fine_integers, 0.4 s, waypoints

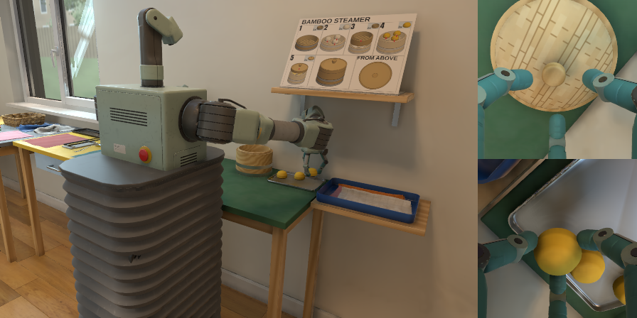R 658 -274 52, 11 -3 -99, -39 92 -7, 42, tips 0 -29 147, 26 14 147, -25 15 147. L 641 421 94, 0 0 -100, 51 86 0, 54, tips 0 35 147, 30 -17 146, -30 -18 147. Base. Camera -643 -717 484, 81 51 -28, 54 -84 3
65758,-27392,5180,-6092,29725,-788,4245,0,-2930,14665,2599,1405,14689,-2475,1480,14672,64127,42094,9371,8324,30250,-17,5410,0,3525,14667,2992,-1738,14604,-3048,-1779,14676,0,0,0

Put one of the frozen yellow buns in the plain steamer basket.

60925,-19565,7256,-11906,26778,-4021,2847,0,-2457,14515,2018,974,14485,-2073,1181,14473,64113,42111,9368,8323,30251,-3,5469,0,3571,14661,3027,-1752,14612,-3089,-1785,14619,0,4,3
